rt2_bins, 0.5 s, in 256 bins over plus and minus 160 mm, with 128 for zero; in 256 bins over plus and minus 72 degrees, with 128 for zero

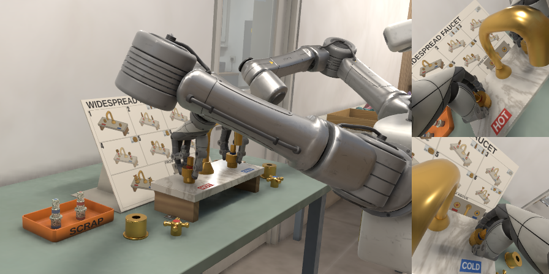R 558 -97 105, 0 2 -100, 96 -29 -1, 32, tips 14 25 134, 26 73 135, 7 74 135, -11 44 67. L 556 107 105, -1 2 -100, -96 30 1, 32, tips 15 -27 134, 26 -75 135, 7 -75 135, -11 -43 65. Base. Camera -113 996 428, 56 -80 -21, -81 -58 5

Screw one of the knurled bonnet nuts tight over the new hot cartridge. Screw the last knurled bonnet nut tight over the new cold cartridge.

0 128 128 129 128 127 98 173 127 113 132 129 135 130 129 135 131 128 128 129 129 129 128 128 128 98 174 127 142 131 129 120 130 128 120 130 128 128 128 128 128 128
